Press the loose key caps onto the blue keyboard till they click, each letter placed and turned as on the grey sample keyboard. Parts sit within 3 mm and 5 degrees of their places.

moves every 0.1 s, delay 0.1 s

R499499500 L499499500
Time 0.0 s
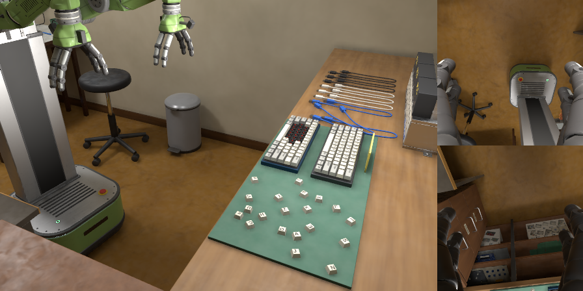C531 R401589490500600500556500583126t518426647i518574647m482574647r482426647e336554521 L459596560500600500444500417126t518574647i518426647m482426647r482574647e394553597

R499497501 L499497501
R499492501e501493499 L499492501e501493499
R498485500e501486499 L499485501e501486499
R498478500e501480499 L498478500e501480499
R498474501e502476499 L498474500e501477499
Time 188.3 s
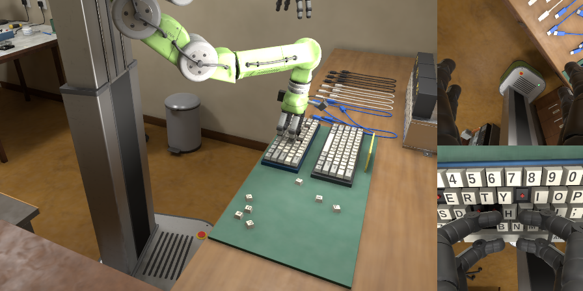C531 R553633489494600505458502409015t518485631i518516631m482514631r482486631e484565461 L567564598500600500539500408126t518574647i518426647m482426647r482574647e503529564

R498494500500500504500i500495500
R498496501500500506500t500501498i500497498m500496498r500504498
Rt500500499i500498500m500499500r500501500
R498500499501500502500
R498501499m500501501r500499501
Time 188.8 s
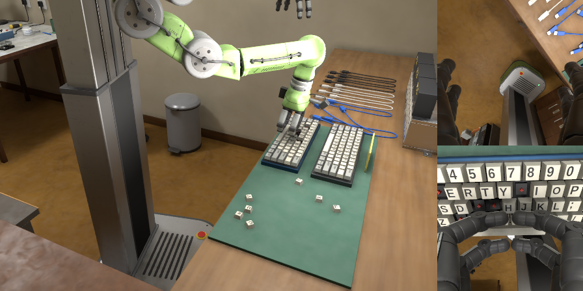C531 R552631489488599505457499410003t518491630i518510630m482508630r482492630e486563461 L567564598500600500539500408126t518574647i518426647m482426647r482574647e503529564

R499501499m500501500
Rr500499500
R499501499
hold
hold
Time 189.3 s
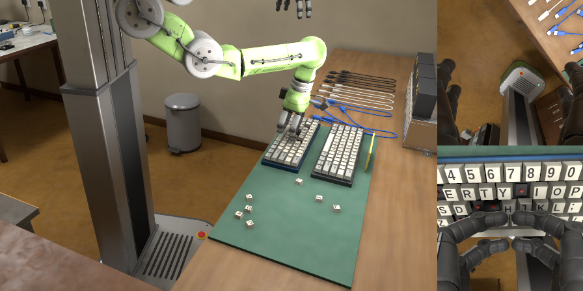C531 R552632489487599506458500409003t518491630i518510631m482509630r482491631e487563461 L567564598500600500539500408126t518574647i518426647m482426647r482574647e503529564

hold
R499499500
R499500500
R499507500499500499500
R499513500
R499510499
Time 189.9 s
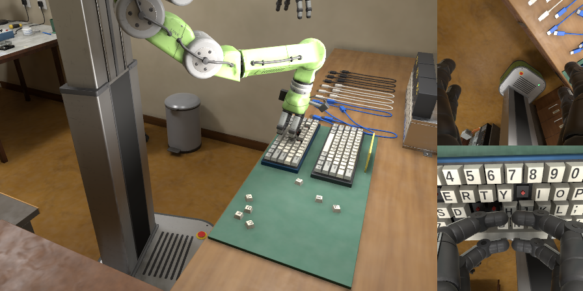C531 R552634489488599505458500409002t518491629i518509630m482509630r482491631e487563462 L567564598500600500539500408126t518574647i518426647m482426647r482574647e503529564

R498506499t500499502
R498497499t500498503
R498489499t500499502i500500501m500498499r500502499
R499489499501500501500t500502499i500496498m500495497r500506497
R499493499t500501500i500500501m500501500r500499500
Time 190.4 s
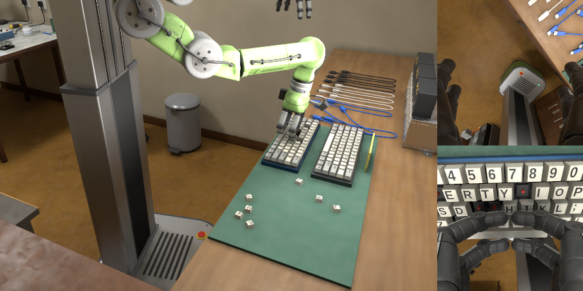C531 R552632489488599505458500409003t518491631i518509630m482508630r482491630e486563462 L567564598500600500539500408126t518574647i518426647m482426647r482574647e503529564

Rt500499500i500501501m500502501r500498501
Rt500499501
R499499497t500497501i500503501m500503501r500496501
R500497487500498499500t500492500i500508500m500508500r500492500
R501495474499497499500t500491500i500508500m500508500r500492500
